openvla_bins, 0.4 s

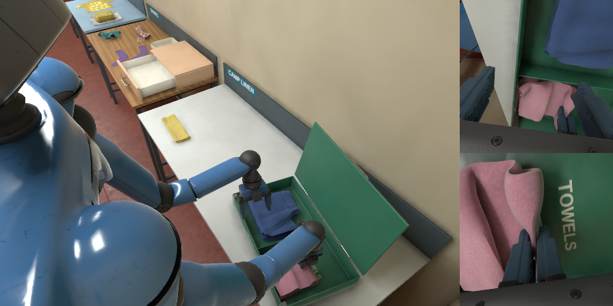R 272 406 1073, 5 71 70, 95 -26 20, 10. L 97 218 1107, 13 86 50, 95 -25 19, 94. Base. Camera 1111, -4 -71 -70

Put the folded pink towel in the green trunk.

128 128 128 128 127 129 16 128 128 128 128 128 128 255 145 123 128
